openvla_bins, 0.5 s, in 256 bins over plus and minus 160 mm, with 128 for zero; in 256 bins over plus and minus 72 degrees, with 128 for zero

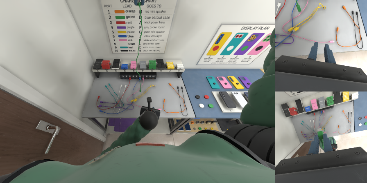R 7 -347 366, 0 40 92, 100 0 -1, 15. L 90 115 660, 18 -10 98, 97 21 -16, 21. Base. Head -9 54. Camera 1550, 0 -58 -82

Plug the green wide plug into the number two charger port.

141 139 132 127 128 128 0 128 128 128 128 128 128 49 128 128 128 128 128
